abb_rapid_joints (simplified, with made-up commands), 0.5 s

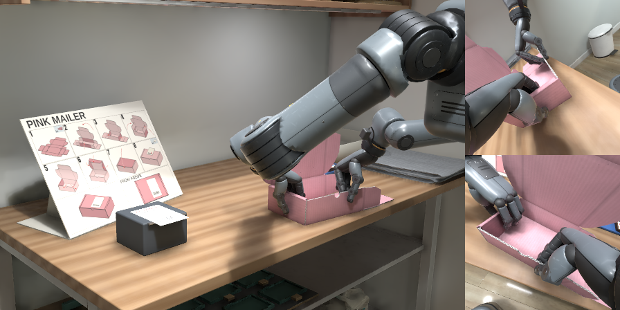R joints 36 41 -68 110 31 -58 72, 483 11 847, -26 26 -93, 96 21 -20, 0, tips 17 31 122, 23 45 123, 6 46 123, -13 46 120. L joints 20 49 -34 98 87 -59 -57, 513 169 827, 2 -11 -99, -17 98 -11, 8, tips 16 -40 121, 25 -64 123, 6 -66 123, -14 -66 120. Torso joints 715. Base. Camera -635 923 1292, 87 -44 -23, -45 -89 1
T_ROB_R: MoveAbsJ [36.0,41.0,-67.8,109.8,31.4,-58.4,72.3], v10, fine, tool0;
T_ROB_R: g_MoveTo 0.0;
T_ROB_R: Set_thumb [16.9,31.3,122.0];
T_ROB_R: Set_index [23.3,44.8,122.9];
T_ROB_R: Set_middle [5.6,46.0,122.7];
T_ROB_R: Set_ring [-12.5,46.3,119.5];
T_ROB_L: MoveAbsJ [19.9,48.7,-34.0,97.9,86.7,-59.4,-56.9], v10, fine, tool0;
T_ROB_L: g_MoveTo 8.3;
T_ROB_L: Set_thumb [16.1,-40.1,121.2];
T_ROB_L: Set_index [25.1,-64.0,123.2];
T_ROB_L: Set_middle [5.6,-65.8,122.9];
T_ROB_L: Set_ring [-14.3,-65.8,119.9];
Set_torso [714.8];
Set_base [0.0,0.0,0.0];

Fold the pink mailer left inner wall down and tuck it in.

T_ROB_R: MoveAbsJ [35.5,40.5,-68.5,108.6,31.1,-57.6,72.1], v20, fine, tool0;
T_ROB_R: Set_thumb [20.5,60.0,110.6];
T_ROB_R: Set_index [22.0,29.1,114.4];
T_ROB_R: Set_middle [5.6,40.4,119.2];
T_ROB_R: Set_ring [-12.6,45.2,118.9];
T_ROB_L: MoveAbsJ [17.1,47.1,-29.0,94.7,95.7,-59.2,-66.3], v40, fine, tool0;
T_ROB_L: g_MoveTo 0.1;
T_ROB_L: Set_thumb [21.0,-65.2,109.9];
T_ROB_L: Set_index [23.9,-51.4,119.9];
T_ROB_L: Set_middle [5.6,-61.0,121.7];
T_ROB_L: Set_ring [-14.2,-61.2,118.9];
